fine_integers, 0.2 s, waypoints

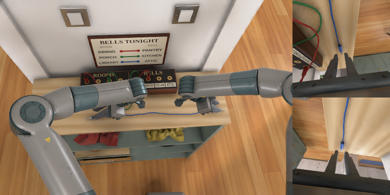R 585 -164 53, 3 -64 -76, 100 5 0, 24. L 560 356 55, -3 64 -77, -100 -5 0, 24. Base. Camera 203 196 957, 43 -5 -90, -3 -100 4
58455,-16408,5342,17654,18532,-6476,2430,56013,35601,5480,-18657,17802,6795,2424,0,0,0

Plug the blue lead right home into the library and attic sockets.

58432,-16264,3324,17233,18837,-6344,2430,56013,35778,3408,-18892,17624,6878,2424,7,9,4
